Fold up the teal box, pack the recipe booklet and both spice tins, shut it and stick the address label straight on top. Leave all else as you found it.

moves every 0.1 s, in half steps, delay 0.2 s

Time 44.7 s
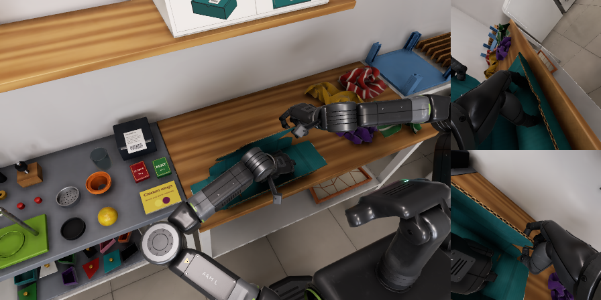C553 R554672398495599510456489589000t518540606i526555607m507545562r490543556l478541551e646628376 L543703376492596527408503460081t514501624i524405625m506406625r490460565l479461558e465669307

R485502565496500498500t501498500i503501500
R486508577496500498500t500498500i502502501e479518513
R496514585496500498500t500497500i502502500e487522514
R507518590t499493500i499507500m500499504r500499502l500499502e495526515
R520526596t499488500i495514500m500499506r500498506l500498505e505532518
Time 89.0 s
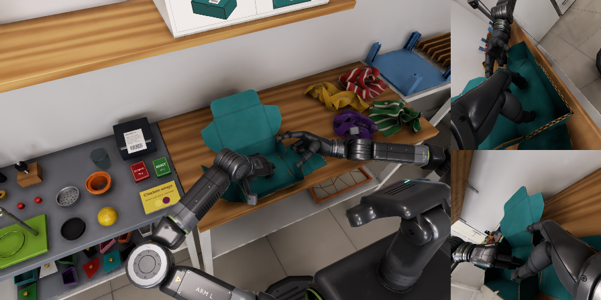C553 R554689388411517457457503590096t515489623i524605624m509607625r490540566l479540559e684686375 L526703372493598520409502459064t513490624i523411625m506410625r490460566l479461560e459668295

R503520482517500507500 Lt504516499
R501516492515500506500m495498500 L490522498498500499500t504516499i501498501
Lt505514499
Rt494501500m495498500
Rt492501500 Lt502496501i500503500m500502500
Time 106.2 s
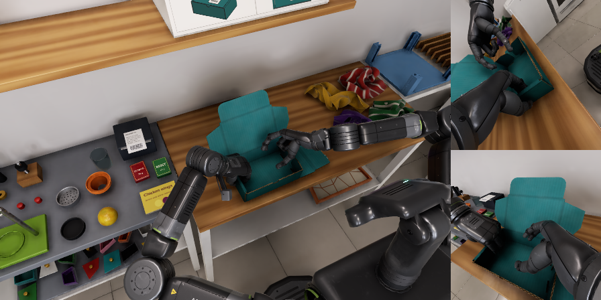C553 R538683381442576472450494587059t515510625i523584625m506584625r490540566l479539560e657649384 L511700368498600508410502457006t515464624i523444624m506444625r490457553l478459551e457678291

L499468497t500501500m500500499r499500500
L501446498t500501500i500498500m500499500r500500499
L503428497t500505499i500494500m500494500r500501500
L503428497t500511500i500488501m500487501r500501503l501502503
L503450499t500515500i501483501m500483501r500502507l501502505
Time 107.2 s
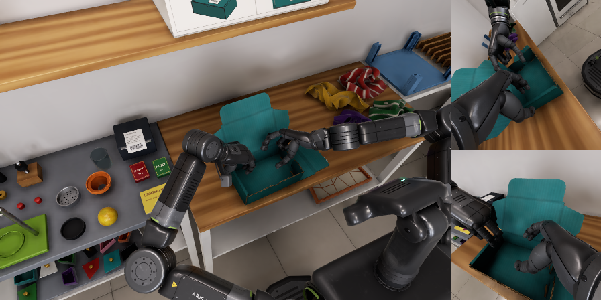C553 R538683381442577472450494587059t515510625i523584625m506584625r490540566l479539560e657649384 L511686367499600506410502457043t514482624i524424625m506424626r490459561l478460556e459672295

L502520486505502489500r500500502l501500502
L501534483507502483500t501499500m500501500l501500503
L499542487507502483500t501492499i499504500m500504499l501500501e487532460
L501544492505502489500t500498500i500502500m500503500l500500501
L502544496t500496500i500502500m500503500
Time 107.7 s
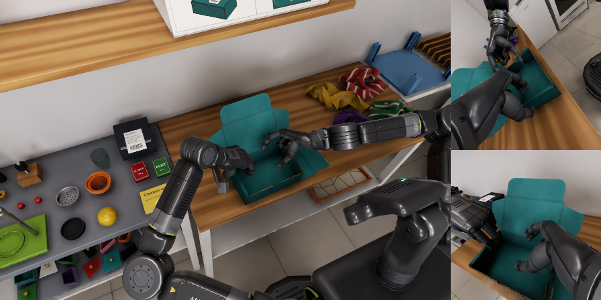C553 R538683381442577472450494586059t515510625i523584625m506584625r490540566l479539560e657649384 L511690365507599509410510458040t515480624i524426625m506426626r490460566l479461559e456677289

L503536499t501486497i499508498m500508498r500499498l500500499
L502518501t500499500i500501500m500501500r500499500l501500500
Lt500491498i500506499m500505498r500500499l500500499
Lt499507502i501498501m501497501r500500501l500500501
Lt499505501
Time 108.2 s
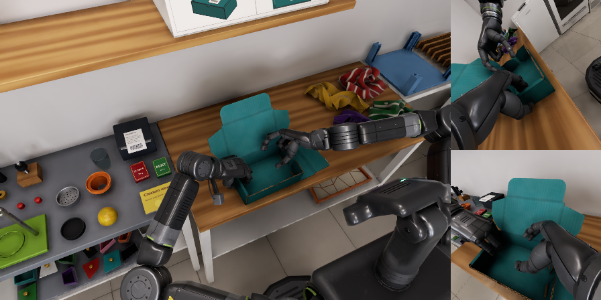C553 R538683381442577472450494587059t515510625i523584625m506584625r490540566l479539560e657649384 L511698365510599510410513459024t516470623i523432625m506432625r490459565l479461559e456680286

Lt499503501i500500501m500500501r500500501
Lt500496500i500504500m500504500
Lt500495500i500505500
Lt500496500i500506500m500504500
Lt500496500i500505500m500504500
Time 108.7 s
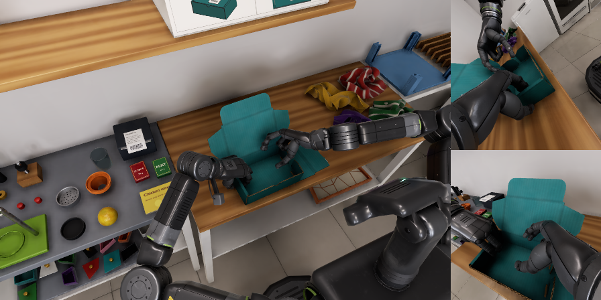C553 R538683381442577472450494587059t515510625i523584625m506584625r490540566l479539560e657649384 L511698365510599510410513459023t515472624i524434625m506434625r490460566l478461560e456680286

Li500506500m500504500
L501500498t500497500i500506500m500504500
Lt500496500i500506500m500504500
Li500506499m500504500
Lt500501500i500501499m500504500
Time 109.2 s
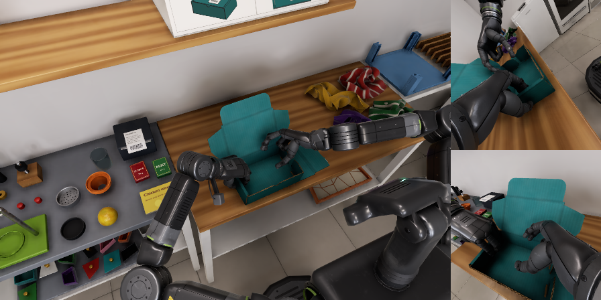C553 R538683381442577472450494587059t515510625i523584625m506584625r490540566l479539560e657649384 L511698365510599510410513459011t515466624i524442626m506440625r490460566l478461560e456681286

Lm500505500
Lm500505500
Lt500496499i499502500m500500499
Lt501491498i499504500m500501499r500500499l500500499
Lt501486496i499506498m499503497r500500497l501500497
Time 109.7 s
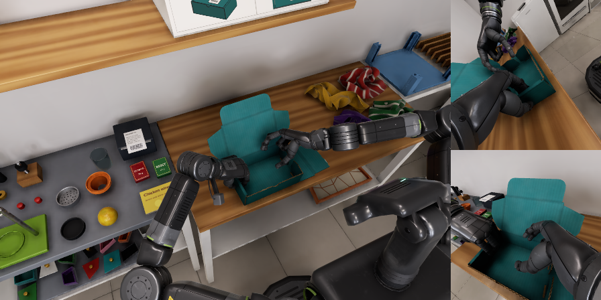C553 R538683381442577472450494587059t515510625i523584625m506584625r490540566l479539560e657649384 L511698365510599510410513459009t515468624i524444625m507445626r490460566l478461560e456681286

L503498499
Li499506498m499505498r500500497
Lt501489497m500505498r500500497l501500498
Ll501500498
Lr500500497l500500498
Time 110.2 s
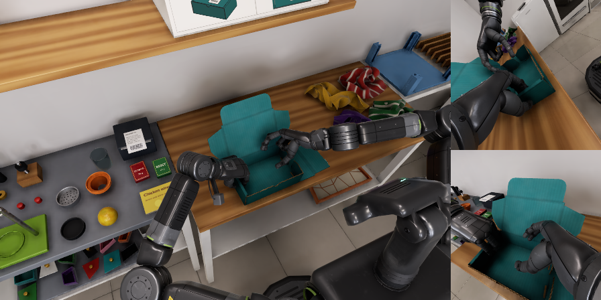C553 R538683381442577472450494587059t515510625i523584625m506584625r490540566l479539560e657649384 L511698365510599510410513459005t515465624i524445626m506444625r490460562l479461556e456681286

Lr500500497l500500498
hold
Li498507497r500499498l500499498
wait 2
L503508499498500506500t501490497i499506498m500504498r499499498l500499499
L503516499495498511500t501491497i499505498
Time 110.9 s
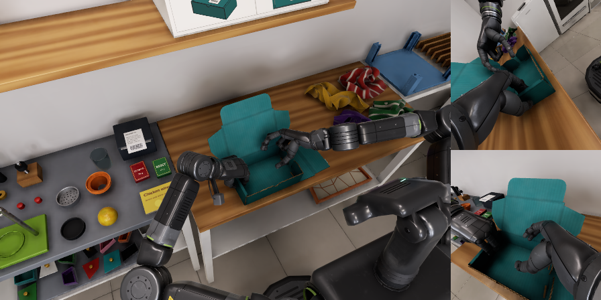C553 R538683381442577472450494587059t515510625i523584625m506584625r490540566l479539560e657649384 L511698365510599510410513459005t515465624i524445625m506444625r491459558l479460552e456681286

L503522499494500513500t501492498m500503499l500499499
L503526499495500511500r500498499
L503528499497500507500t501493498
L501532498495500507500i499504499r500499501
L501536498493500506500
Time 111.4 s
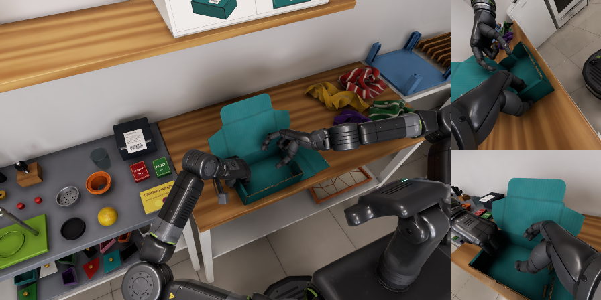C553 R538683381442576472450494587059t515510625i523584625m506584625r490540566l479539560e657649384 L511700365502600509409506458005t515465624i524445625m507445625r490457554l478458551e456680288

L501540498491500505500
L499540497492500503500
Li500502499r500500503
hold
Lr500500504
